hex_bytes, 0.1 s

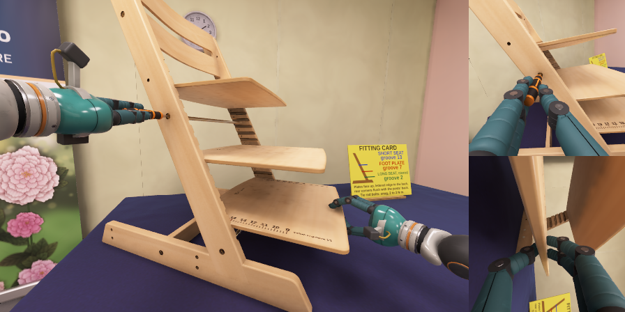R 282 211 507, -51 -2 86, 2 -100 -1, 3, tips 0 -16 145, 12 5 145, -12 5 145. L -170 -27 369, 35 -3 94, 91 24 -34, 7, tips 0 -7 150, 12 -32 158, -12 -29 158. Base. Head -4 8. Camera 362, 0 13 99, 100 0 0

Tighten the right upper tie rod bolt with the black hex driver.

800800800800800800FFF8008008008008008008008008007F58008017F57FA846FFF8007F37DA800800800800800800800800800800800
